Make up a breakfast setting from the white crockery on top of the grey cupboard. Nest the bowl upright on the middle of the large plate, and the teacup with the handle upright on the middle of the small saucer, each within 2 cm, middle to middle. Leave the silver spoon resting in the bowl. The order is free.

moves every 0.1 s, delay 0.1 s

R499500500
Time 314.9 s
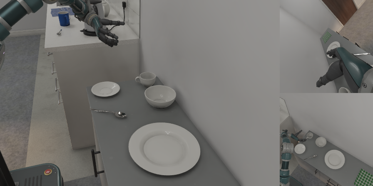C534 R478587506598513483480528406096t515488623i521606624m504606625r487607622l472604602e418536472

R501503501500498501500e505505499
R504509503499496503500e511510495
R508517505498493506500e518517493
R513525507497491508500e523524491
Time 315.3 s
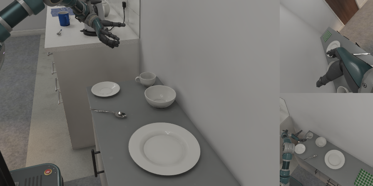C534 R481591507598517488484526405096t515488623i521606624m504606625r487607622l472604602e423540470

R516531509496488509500e525529489
R517534511495486510500e525533488
R518534511494485510500e525536484
R518534511494485510500e523539484
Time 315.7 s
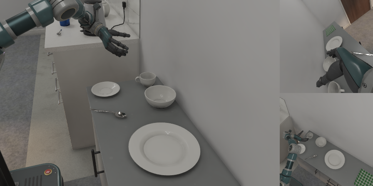C534 R489606512595532505500518402096t515488623i521606624m504606625r487607622l472604602e433554464

R518535511494485510500e518537486
R518534511494485509500e514535489
R518534512494485508500e511534490
R518534512493485508500e508532491
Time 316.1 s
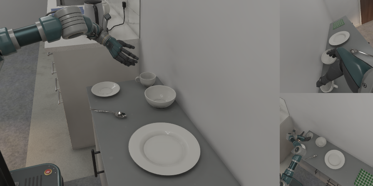C534 R497621518586546522519510402096t515488623i521606624m504606625r487607622l472604602e440569459

R518533512492484508500e507534491
R518533512492484508500
R517531511493486507500
R515526510494487506500e501533493
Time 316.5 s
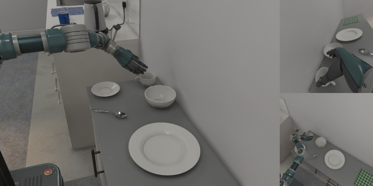C534 R505636523574559534540503408096t515488623i521606624m504606625r487607622l472604602e441580457

R511520508495490504500e501536493
R508515503497494503500e499523495
R503506504499496501500
hold
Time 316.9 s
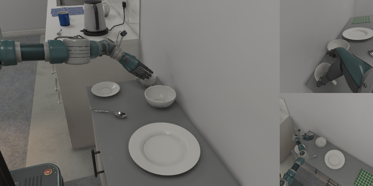C534 R509643526567564538549500413096t515488623i521606624m504606625r487607622l472604602e441590454

hold
R498499500500500500500
hold
R500505501
R502513504e494518505
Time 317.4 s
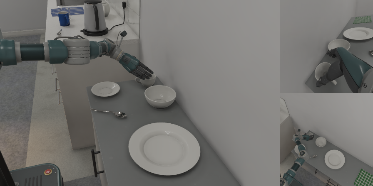C534 R509643526566564538550500413096t515488623i521606624m504606625r487607622l472604602e441590454

R503522506e491529509
R505528506e487531512
R505527505e487523514
R503520503e490515513
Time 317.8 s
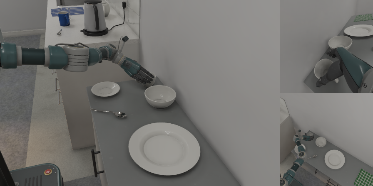C534 R511654528566564538550500413096t515488623i521606624m504606625r487607622l472604602e437602459

R501511501
R499504500
hold
R499499500
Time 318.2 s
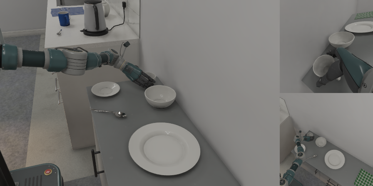C534 R512658529567564538550500413096t515488623i521606624m504606625r487607622l472604602e435604461

Rt500506501i500494501m500494500r500494500l500496502
Rt500511501i500489501m500488500r500488500l500491504
Rt500511501i500488501m500488500r500488500
Rt500512500i500488500m500488500r500488500
Rt500501500i500501500m500501500r500495500l501496502
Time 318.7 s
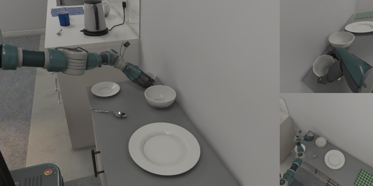C534 R512658529566564538550500413081t515498624i521594625m504594625r488594622l472596606e435604461

Rt500508501i500498501m500502500
Rt501516502i500494501m500499500
Rt501519501i500489501m500496500
hold
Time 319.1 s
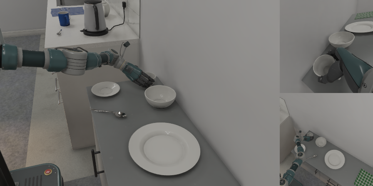C534 R512658529566564538550500413079t515502625i521596625m504594625r488590622l473593608e435604461

Rt501517500i499486501m500494500r500499500l500499501
hold
hold
hold
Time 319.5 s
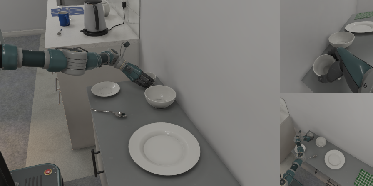C534 R512658529566564538550500413078t515502625i521595625m504594625r488590622l473591609e435604461

hold
hold
R497499500
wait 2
R499497500
R499490500
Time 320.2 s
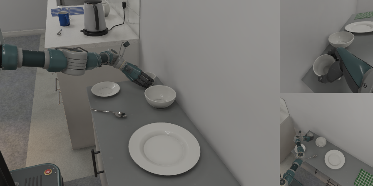C534 R512658529566564538550500413078t515502625i521595625m504594625r488590622l473590609e436604461

R498482499
R491475497
R481471495
R467480491e512481482
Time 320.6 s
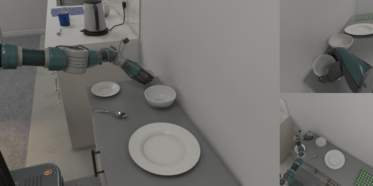C534 R509650528567564538550500413078t515502625i521595625m504594625r488590622l473590609e439598455

R455492487500501500500e510478486
R450499485e508483488
R449500485e505488493
R449501485e503489496
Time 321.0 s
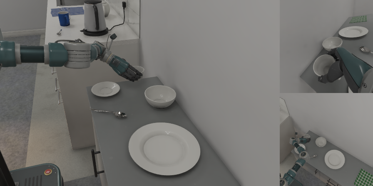C534 R491647523567564538549500413078t515502625i521595625m504594625r488590622l473590609e443591449

R449500486500501501500e501488502
R449501485500502501500e500486505
R451500486e498484510
R456501488499501500500e497492510
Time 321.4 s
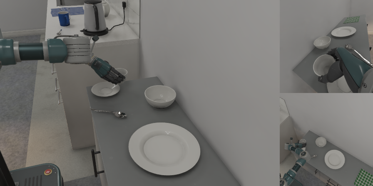C534 R469647516567564537548501412078t515502625i521595625m504594625r488590622l473590609e443584451

R464503490e496497511
R477508494e497501508
R488510498
R495507499
